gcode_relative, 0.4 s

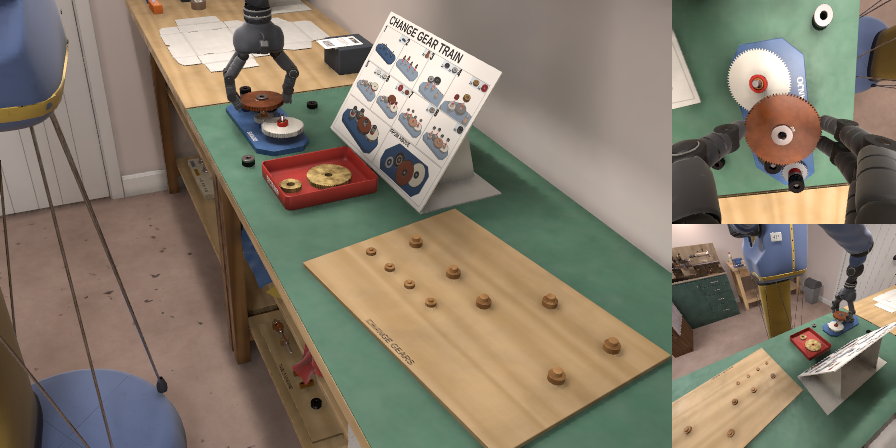R 557 207 951, -1 1 -100, -100 7 1, 92, tips 0 -60 177, 15 54 178, -15 55 178. Base. Camera 317 -1288 1571, 23 81 -54, 96 -27 1

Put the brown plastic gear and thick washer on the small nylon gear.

G91 G1 X1.5 Y1.0 Z-1.7 A0.0 B0.0 C0.0 S76.9
